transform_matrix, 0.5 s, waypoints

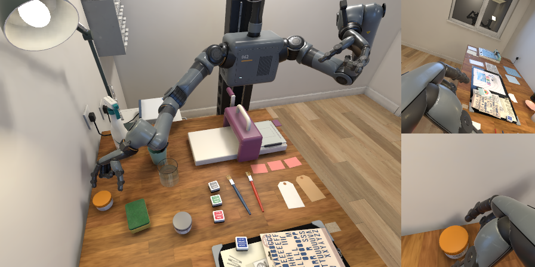R 613 -729 818, 58 -22 -78, -45 -89 -8, 52, tips 17 0 123, 28 93 125, 6 44 75, -13 40 67. L 566 62 1145, 32 -76 -56, -92 -38 0, 71, tips 17 13 122, 29 -105 124, 6 -44 75, -13 -40 67. Camera 1111 -514 1446, -73 16 -67, 22 98 0
right matrix: 0.681 -0.445 0.582 0.613 -0.397 -0.892 -0.217 -0.729 0.616 -0.083 -0.784 0.818; gripper: 0.052; thumb: 0.017 0.000 0.123; index: 0.028 0.093 0.125; middle: 0.006 0.044 0.075; ring: -0.013 0.040 0.067
left matrix: 0.212 -0.924 0.317 0.566 -0.520 -0.382 -0.764 0.062 0.827 -0.003 -0.562 1.145; gripper: 0.071; thumb: 0.017 0.013 0.122; index: 0.029 -0.105 0.124; middle: 0.006 -0.044 0.075; ring: -0.013 -0.040 0.067

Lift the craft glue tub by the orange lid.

right matrix: 0.705 -0.394 0.591 0.631 -0.359 -0.915 -0.182 -0.751 0.612 -0.084 -0.786 0.804; gripper: 0.053; thumb: 0.017 -0.001 0.123; index: 0.027 0.093 0.125
left matrix: 0.212 -0.924 0.317 0.566 -0.520 -0.381 -0.764 0.062 0.827 -0.002 -0.562 1.146; index: 0.029 -0.105 0.123; middle: 0.006 -0.044 0.076
